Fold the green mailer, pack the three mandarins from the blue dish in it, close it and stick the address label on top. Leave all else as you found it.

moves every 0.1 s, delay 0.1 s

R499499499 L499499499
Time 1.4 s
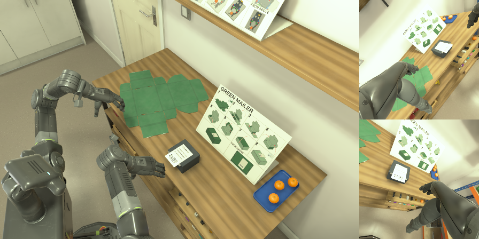C550 R466724366500600500596500529096t515488623i521606624m504606625r487607622l472604602e470679284 L422704431500600500404500471096t515512623i521394624m504394625r487393622l472396602e344704450

R499495499 L499495498
R498487498500500499500e496490500 L498487498e493487497
R498478498e494483499 L497478498501500499500e487474494
R497472498e492478499 L497472498e484466493
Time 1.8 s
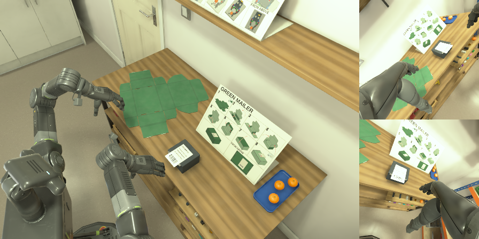C550 R466721366501600500596499529096t515488623i521606624m504606625r487607622l472604602e469678284 L422701431500600500404500471096t515512623i521394624m504394625r487393622l472396602e343702450

R498476498e493479499 L498475498e487467494
R500478499e494479499 L500478499e489469495
R502479499e494479499 L501479499e489468494
R502479500e494479499 L502479499e489466493
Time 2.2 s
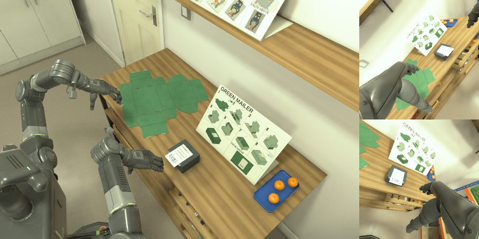C550 R465711366501600500596499529096t515488623i521606624m504606625r487607622l472604602e466669283 L421691431501600500404501471096t515512623i521394624m504394625r487393622l472396602e337687447

R501485499e496482499 L502483499e490470495
R501492499500500501500e498488500 L502491499499500500500e495482498
R501499499 L502498499e499494500
hold
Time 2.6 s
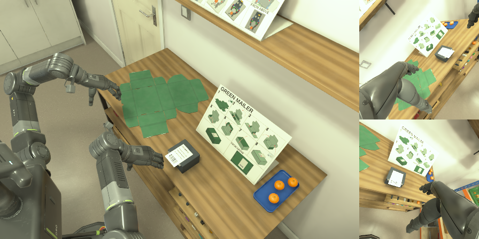C550 R465706366500600500596500529096t515488623i521606624m504606625r487607622l472604602e464662282 L422686431500600499404500471096t515512623i521394624m504394625r487393622l472396602e333675444

hold
L500497499501500500500
hold
Lt502499500i500499499
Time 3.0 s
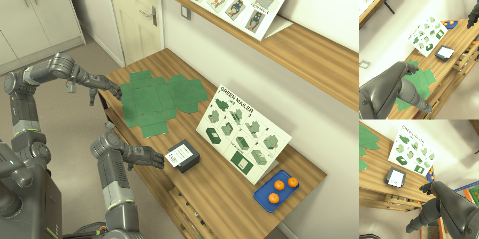C550 R466706366500600500596500529096t515488623i521606624m504606625r487607622l472604602e464662282 L422686431500600500404500471096t515512623i521394624m504394625r487393622l472396602e333675444

Lt527482502i501494497m500494499r500498500
Lt554452492i503477488m500480496r499489496l498497498
Lt557424473i504470481m500466488r497476488l495493495
Lt526411455i504473480m500466484r496471483l491486489
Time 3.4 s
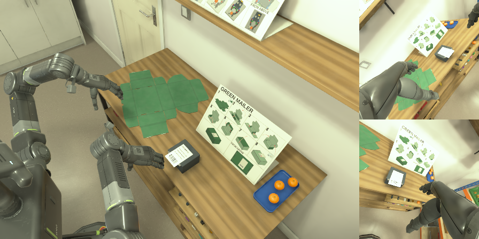C550 R466706366500600500596500529096t515488623i521606624m504606625r487607622l472604602e464662282 L422686431500600500404500471088t556484622i523380617m504380623r487386620l471395602e333675444

Lt489427458m500478486r497480487l490484485
Lm500490491r498490492l493488488
Lt482483491i501497496m501493493r499493493l497495494
Lt492495498i501497496m501495494r499494493l499497496
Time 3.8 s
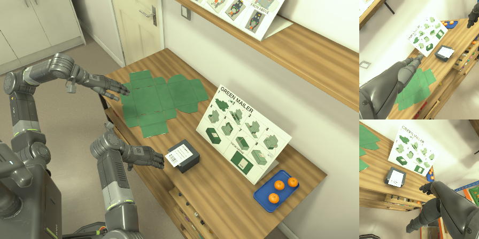C550 R466706366500600500596500529096t515488623i521606624m504606625r487607622l472604602e464662282 L422686431500600500404500471028t559398576i526359600m504350606r483360603l461381590e333675444

Rt502501500i500502499 Lt496498499l499496495
Rt527518502i501506497m500506499r500502499 Lt498499500m500499498
Rt554548492i503523487m500519496r499511496l498503498 Lt499499499r500499499
Rt557576473i505533478m500534487r497525488l495508495
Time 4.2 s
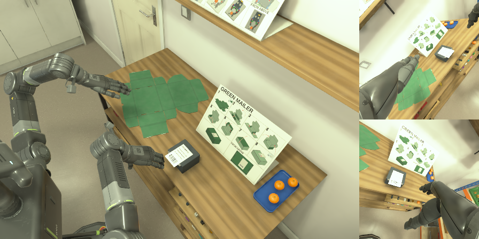C550 R466706366500600500596500529092t543505625i522610622m504614624r487610620l472605602e464662282 L422686431500600500404500471029t556396575i527357597m505347602r483356598l461379588e333675444

Rt526589455i505533474m500534484r496529483l491514489
Rt489573458i503522480m501526482r497520487l490516486
Ri501509490r498510492l493510490
Ri501504495m500507493r499508492
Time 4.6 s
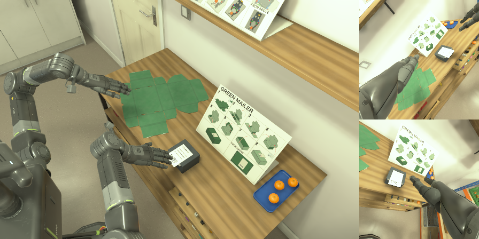C550 R466706366500600500596500529036t569594580i526642600m504649607r484638605l462619591e464662282 L422686431500600500404500471029t555396574i527357597m505347602r483355597l461379588e333675444

Rt492505498i500502497m500503497l499502497
Rt496502499i500501499l500500499 B500501500
Rt498501500 B501504502
Rt499501499l499503496 B501510504
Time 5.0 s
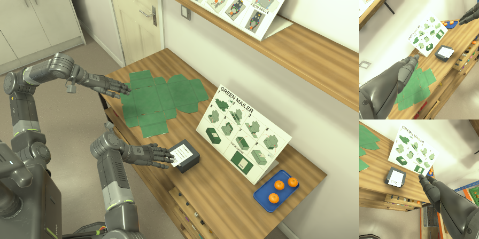C550 R466706367500600500596500529030t556604575i527644597m504653602r483644598l461618591e464662283 L422686431500600500404500471029t555396574i527357597m505347602r483355597l461379588e333675445

B502517506
B503523508
B504529510
B504534512
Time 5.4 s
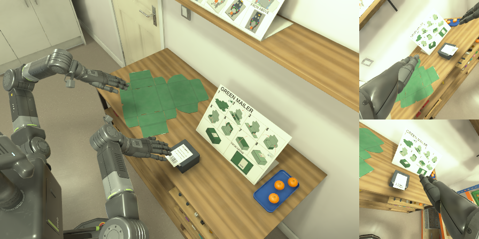C550 R463706378500600500595500531029t555604574i527643597m504653602r483644598l461620589e463662295 L418686442500600500405500469029t555396574i527357597m505347602r483355597l461379588e328675453

B504539514
B505544516
B506549518
B506552519
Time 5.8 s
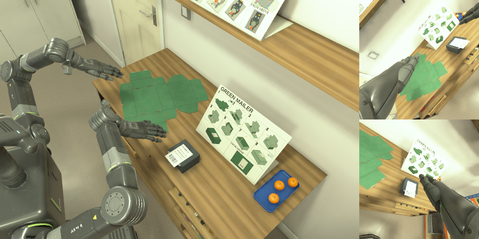C550 R456706400500600500593500536029t555604574i527643597m504653602r483644598l461620589e461662317 L408686462500600500407500464029t555396574i527357597m505347602r483355597l461379588e318675469

B506556520
B506557521
B506560522
B507561522
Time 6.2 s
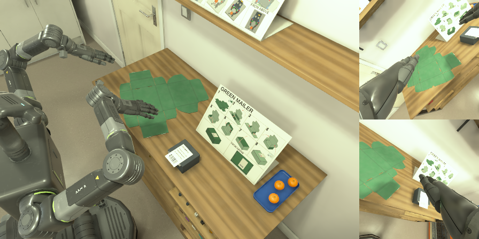C550 R448706426500600499591500541029t555604574i527643597m504653602r483644598l461620589e457662339 L396686485500600500409500459029t555396574i527357597m505347602r483355597l461379588e308675484

B507563522
B507563522
B507563523
B507561522
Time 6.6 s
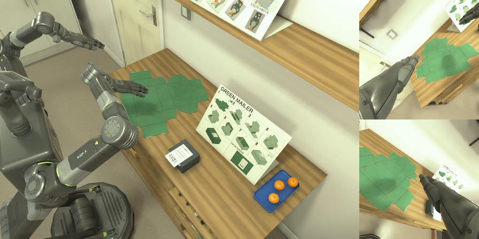C550 R435706457500600500588500547029t555604574i527643597m504653602r483644598l461620589e450662371 L380686512500600500411500454029t555396574i527357597m505347602r483355597l461379588e292675506

B506559522
B506557520
B506554520
B506551518
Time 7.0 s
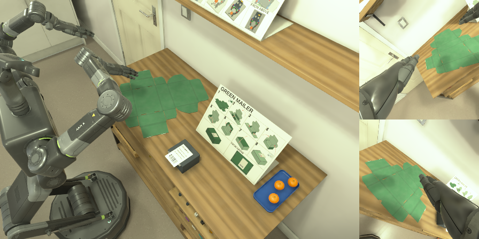C550 R421706485500600500585500552029t555604574i527643597m504653602r483644598l461620589e442662400 L362686537500600500414500448029t555396574i527357597m505347602r483355597l461379588e275674525

B505547517
B505542515
B505537514
B504532512
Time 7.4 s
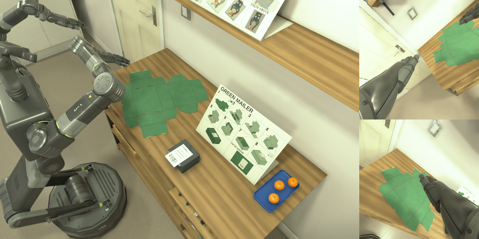C550 R409706507500600499583500556029t555604574i527643597m504653602r483644598l461620589e434662424 L348686556500600500417500444029t555396574i527357597m505347602r483355597l461379588e260674540

B503526509
B502520507
B502514505
B501508503
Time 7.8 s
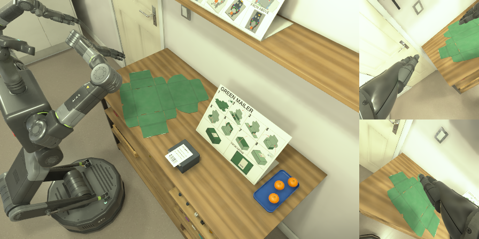C550 R402706518500600499581500558029t555604574i527643597m504653602r483644598l461620589e428662437 L340686565500600500419500442029t555396574i527357597m505347602r483355597l461379588e252674548

hold
hold
hold
hold
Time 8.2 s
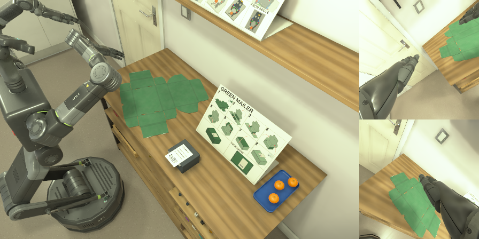C550 R401706519500600500581500559029t555604574i527643597m504653602r483644598l461620589e427662439 L339686566500600500419500442029t555396574i527357597m505347602r483355597l461379588e250674550

hold
hold
hold
hold
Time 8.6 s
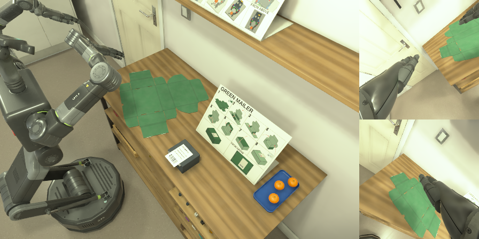C550 R401706519500600500581500559029t555604574i527643597m504653602r483644598l461620589e427662440 L339686567500600500419500442029t555396574i527357597m505347602r483355597l461379588e250675550

hold
R499500499500500501500
R497502500501500503500
R493504500501500507500e502503500
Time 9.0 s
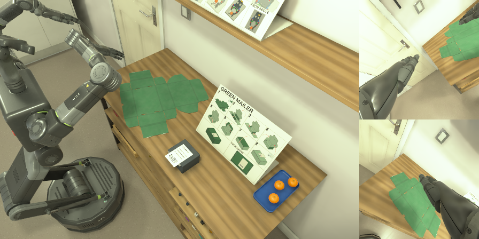C550 R401706519499600500581501559029t555604574i527643597m504653602r483644598l461620589e427662440 L339686566500600500419500442029t555396574i527357597m505347602r483355597l461379588e250675550

R488506500502501511500e503504499
R483507501503501516500e504505498
R478508501503502520500e506509498
R474507501504503524500e507510497
